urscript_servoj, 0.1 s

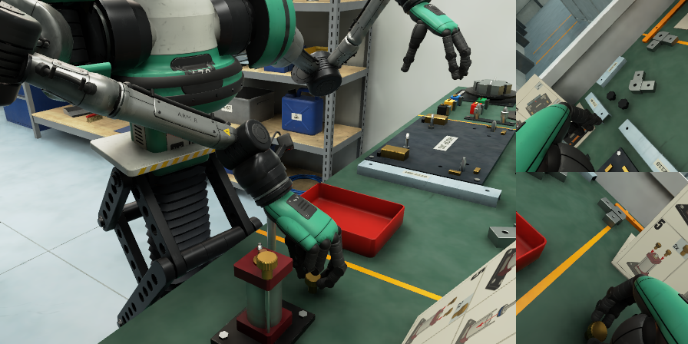R joints 103 34 -124 121 38 -53 91, 421 -30 32, 0 1 -100, 94 34 1, 18, tips 15 31 124, 23 63 125, 6 64 125, -10 43 56, -22 42 51. L joints -14 53 61 130 74 -103 6, 316 447 258, 1 0 -100, -100 0 -1, 96, tips 15 12 123, 21 -106 124, 4 -106 125, -12 -107 122, -28 -104 102. Torso joints 317. Base. Camera 777 -443 435, -69 60 -40, 66 75 -2
servoj([1.8046, 0.5960, -2.1716, 2.1182, 0.6658, -0.9330, 1.5968]) # right
rq_move(207) # right
set_thumb([0.015, 0.031, 0.124]) # right
set_index([0.023, 0.063, 0.125]) # right
set_middle([0.006, 0.064, 0.125]) # right
set_ring([-0.010, 0.043, 0.056]) # right
set_little([-0.022, 0.042, 0.051]) # right
servoj([-0.2527, 0.9181, 1.0624, 2.2726, 1.2926, -1.7949, 0.1064]) # left
rq_move(0) # left
set_thumb([0.015, 0.012, 0.123]) # left
set_index([0.021, -0.106, 0.124]) # left
set_middle([0.004, -0.106, 0.125]) # left
set_ring([-0.012, -0.107, 0.122]) # left
set_little([-0.028, -0.104, 0.102]) # left
set_torso([0.317])
set_base([0.000, 0.000, 0.0000])

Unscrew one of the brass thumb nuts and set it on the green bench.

servoj([1.7975, 0.5894, -2.1724, 2.1116, 0.6651, -0.9376, 1.6003]) # right
rq_move(247) # right
set_thumb([0.015, 0.039, 0.122]) # right
set_index([0.023, 0.060, 0.124]) # right
set_middle([0.006, 0.059, 0.123]) # right
servoj([-0.2532, 0.9184, 1.0605, 2.2720, 1.2919, -1.7937, 0.1065]) # left
set_base([0.000, 0.000, -0.0001])
